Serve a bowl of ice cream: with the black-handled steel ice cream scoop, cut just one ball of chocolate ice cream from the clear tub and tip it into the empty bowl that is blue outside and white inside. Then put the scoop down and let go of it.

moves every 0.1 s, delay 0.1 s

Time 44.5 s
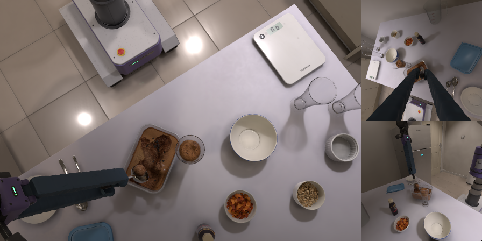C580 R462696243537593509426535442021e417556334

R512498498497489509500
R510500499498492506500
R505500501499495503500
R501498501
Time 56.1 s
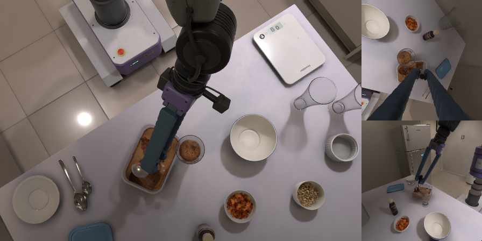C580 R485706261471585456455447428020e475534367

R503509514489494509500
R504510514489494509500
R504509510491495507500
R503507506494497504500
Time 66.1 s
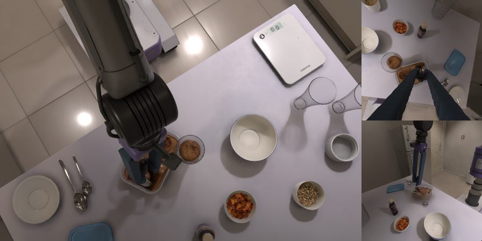C580 R477712250494599485423486437020e452543349

R485500487510506487500
R485502488509507486500
R484503490509507486500
R483504490509508486500
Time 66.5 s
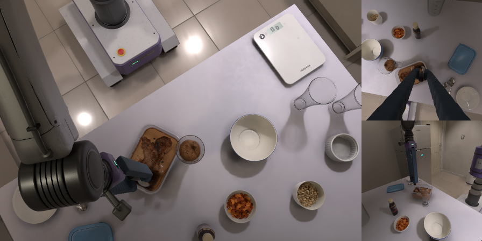C580 R471712245514599500418512444020e436554337

R483505491509508487500
R484506493508508487500
R483506495508509486500
R484507497507509487500
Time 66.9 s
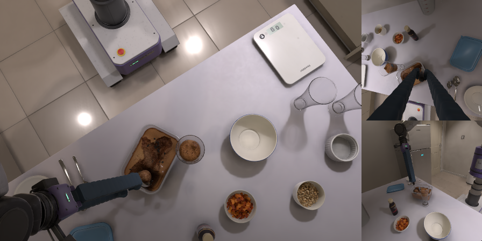C580 R464714241534593511417536458020e420571328

R485507497507508489500
R489505499505506492500
R493502500503503495500
R496500501501502498500
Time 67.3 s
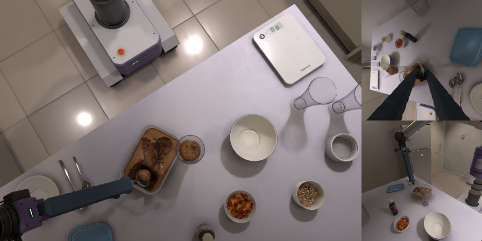C580 R460717240548586516420551468020e409584324

hold
hold
hold
hold
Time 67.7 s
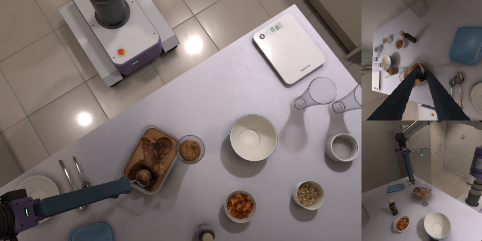C580 R459717240548586515420551469020e409583324

hold
R499499501
R499499501
hold
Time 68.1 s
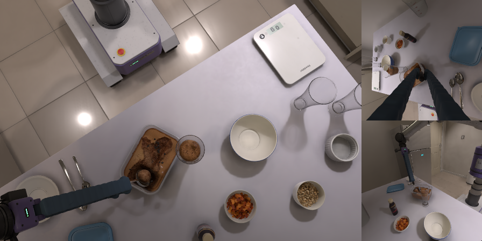C580 R459717240549586515420551469020e409584324

R499499501
hold
R499499501
R499498501500500502500
R500497502501502503500
R503494502502505504500
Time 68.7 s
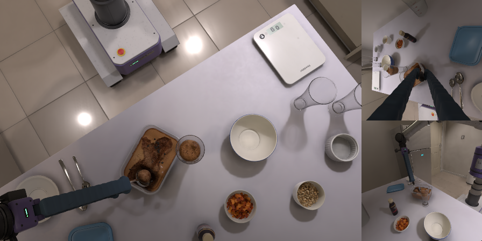C580 R459717240548586515419550469020e409583324

R505491504505510506500
R507488505506512508500
R511486505503509510500
R514486506500504512500
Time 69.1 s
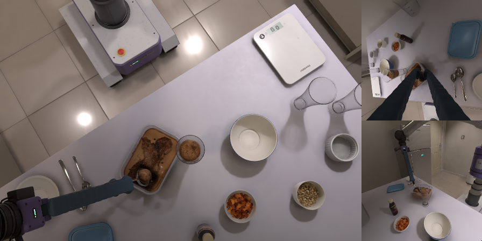C580 R462714241541590514411543484020e416574327

R515487506496497513500
R516490506492492513500
R515491507491489513500
R514491509491489513500
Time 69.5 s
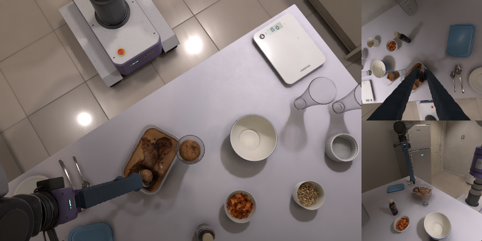C580 R468710243523597508406524477020e431560334

R515493509491489513500
R514495510491489513500
R513496511490489512500
R512497512490490512500
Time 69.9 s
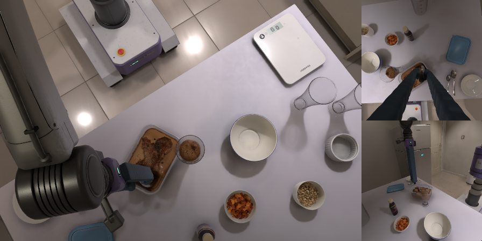C580 R474708247503600495409501459020e446547344

R511497513489491512500
R510499513489491511500
R508501514489492509500
R506501513489494508500
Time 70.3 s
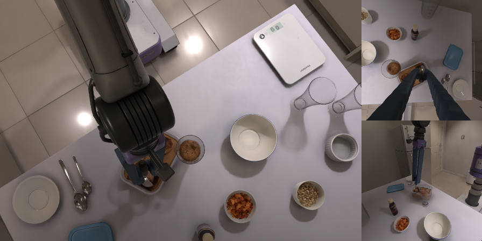C580 R479709252489597477417478449020e458537356

R504502512490495506500
R503502510492496505500
R502502509494496505500
R502502508494496505500
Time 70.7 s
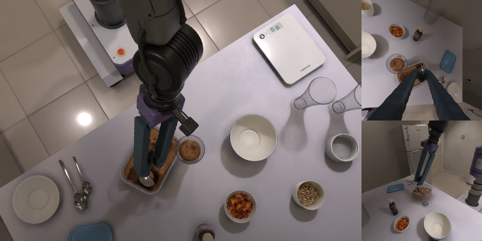C580 R481710257483591462423464447020e465533362

R502502508493497505500
R502503508492497504500
R502503508493496504500
R502503508493496505500
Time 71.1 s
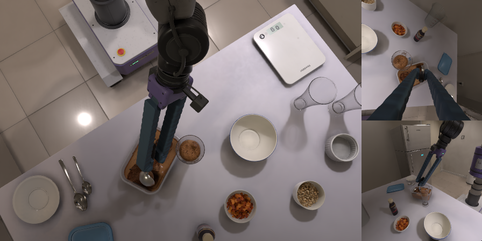C580 R483712260480585451429453448020e472533365

R500504509492496505500
R501506510490496506500
R502507510490495506500
R503507508491496505500
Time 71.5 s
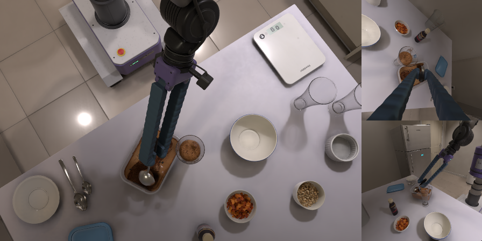C580 R483716264477576439437441450020e481538367

R502507506494497503500
R501505503497498501500
R499504502
R499505501
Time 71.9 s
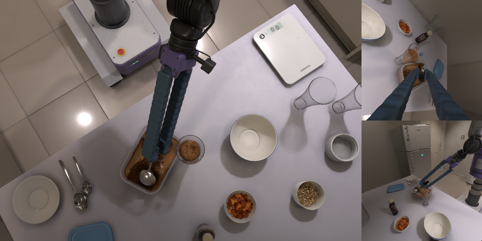C580 R484719266477569432442434453020e486543367

R500505501
R500503500501500499500
R499502498503501499500
R496499494508502496500
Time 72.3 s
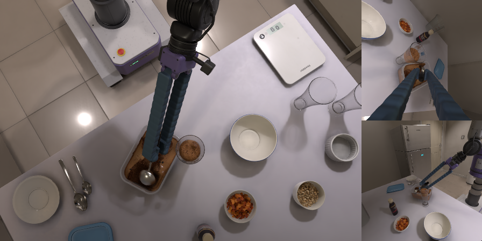C580 R484721266476570433441434453020e486544366

R494494490512503493500
R494492489512503493500
R496493490510502494500
R498495492508502496500
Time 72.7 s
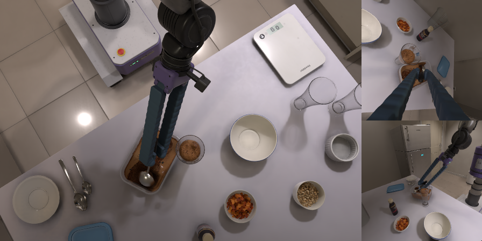C580 R482719262480582446434448446020e473537363

R497495493507502496500
R496495492506502495500
R496496492506502495500
R496496492507502495500
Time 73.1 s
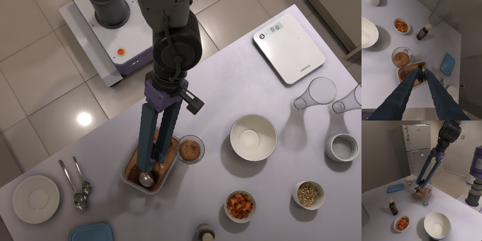C580 R481717258483589457429459443020e466536360

R496497492507502495500
R494497492507502495500
R493498492507502494500
R493498492508502494500
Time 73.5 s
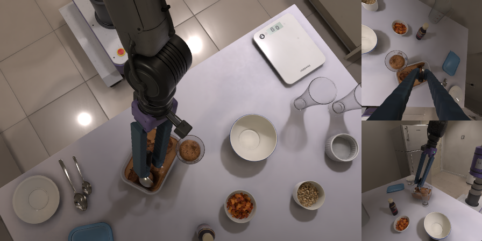C580 R480715255489594468424471441020e459537355

R492499492508503493500
R490499490510504491500
R488500488511504489500
R486501487512505488500
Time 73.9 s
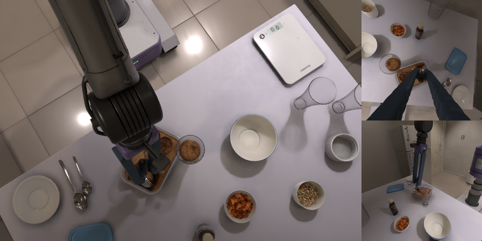C580 R476714250499599483419489442020e448544347

R485503488512505487500
R485504489511506486500
R484505490511507486500
R485506492511507486500
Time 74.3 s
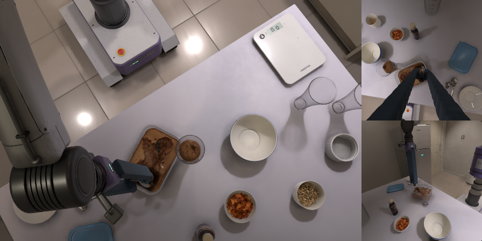C580 R470715244517598502415516449020e432560334

R486506493510508487500
R486506494509508488500
R487506496509508489500
R490504499507506492500
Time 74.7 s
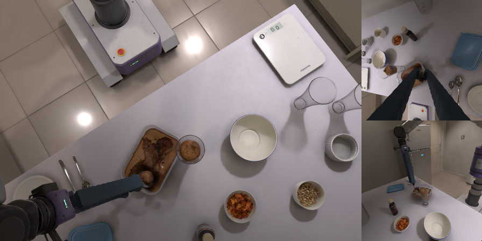C580 R465717240536592514416539462020e418581325

R493502501504504496500
R497500503501502499500
hold
hold
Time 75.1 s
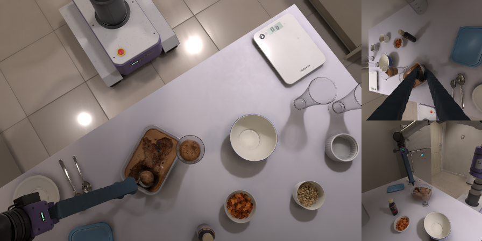C580 R463718240543589516417546468020e414585324

hold
R500498502502502501500
R501496502503505502500
R504492504505509504500
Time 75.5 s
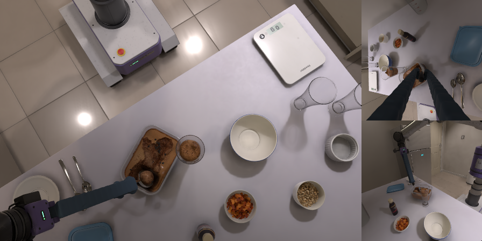C580 R463718240543589517416546471020e415585324

R506488505505512506500
R510487506501507509500
R513487508496499512500
R514488509493493514500
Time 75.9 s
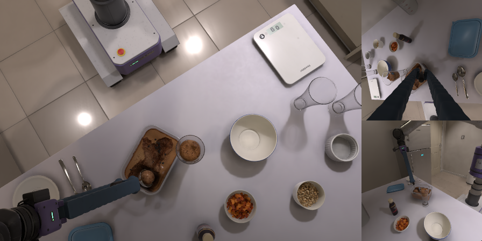C580 R466714242535593515409537483020e423573328

R513490509491490514500
R512492510490489514500
R512493510490490514500
R512493511490490514500
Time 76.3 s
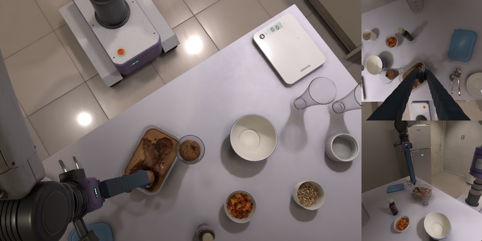C580 R472711245513599504407514466020e439555338

R512495512490490513500
R511497513490490512500
R510497514489491512500
R509499514488492511500
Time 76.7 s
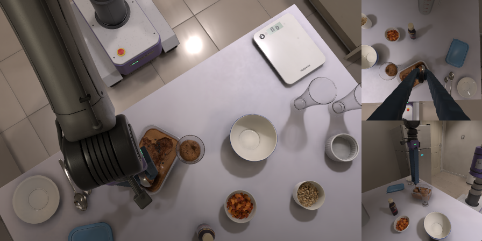C580 R477710250495599488413490452020e453542349

R508500515488493510500
R506502514490494508500
R504502512491495506500
R503503510492496505500
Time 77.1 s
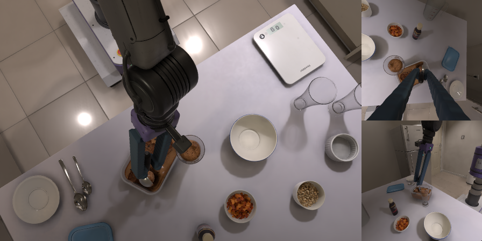C580 R481711256484593468421468448020e464535359

R502502510493496505500
R502503510493496505500
R502504509494497504500
R501504509494497504500
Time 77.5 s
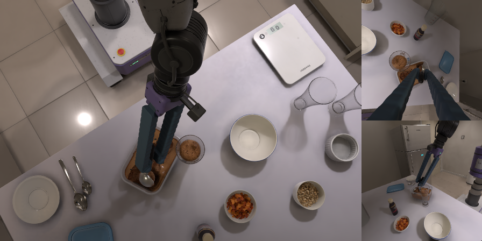C580 R482713260480587456427456448020e470534364

R501504509493496505500
R501505510492496505500
R501506510491496505500
R501506510491496505500
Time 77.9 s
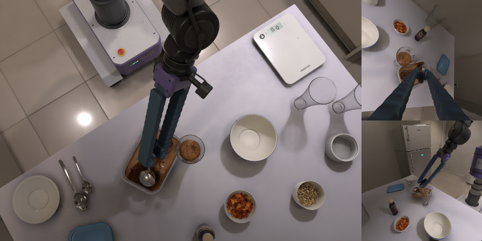C580 R483716263477580444433445450020e478537366

R502506510492496505500
R502507509493496504500
R501506505
R499505502500499501500
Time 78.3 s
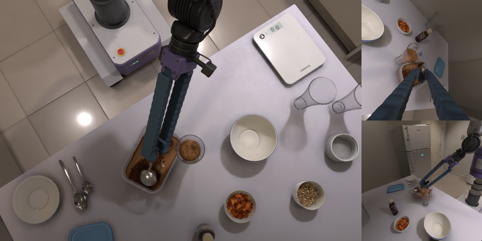C580 R484720267475570433441434454020e487544367

R498504500502500500500
R498503497504500498500
R496497494508501496500
R495491492512501494500
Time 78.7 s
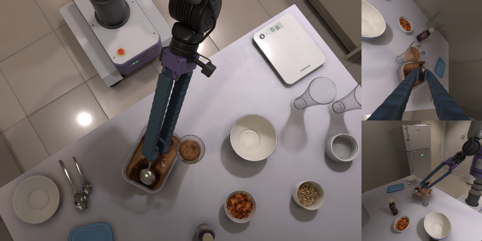C580 R483722266475573436440437451020e483543365

R495490491512501495500
R496492492510501496500
R497493493508501497500
R497493494507500496500
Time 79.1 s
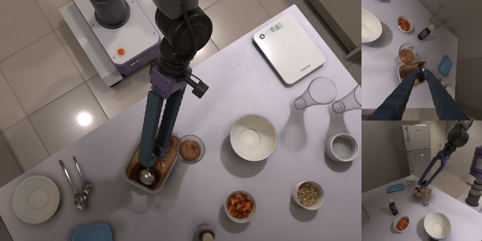C580 R482719262480584450435451443020e472537363

R496494494507500496500
R495494493507500496500
R496495493507500496500
R496495494507500496500
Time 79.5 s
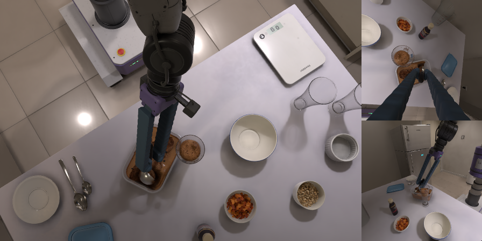C580 R480717259485591461432462438020e464535359

R495495494507500495500
R495496494507500495500
R495496494507500494500
R494496493508500494500
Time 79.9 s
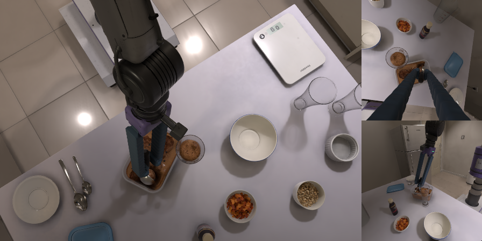C580 R479716256491596472429474434020e456537354

R492497491510500493500
R491497490512501491500
R489498488512501488500
R487500488512501487500
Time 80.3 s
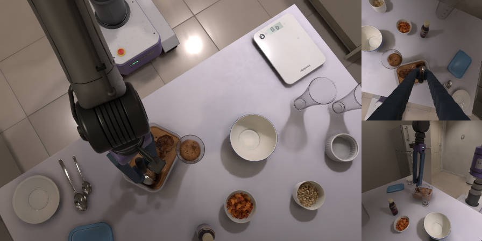C580 R475715251502599489427494432020e445546344

R487501488512502486500
R487502488512503485500
R486503489512503485500
R484504490511503485500
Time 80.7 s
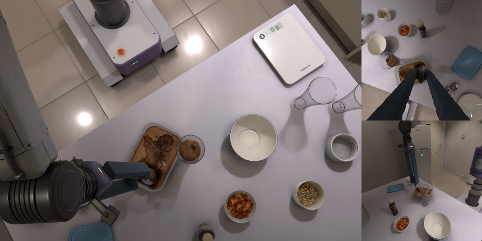C580 R470716246522597509426522436020e429566331

R485505492510504485500
R485506493509505486500
R488504496507504489500
R492503498504503493500
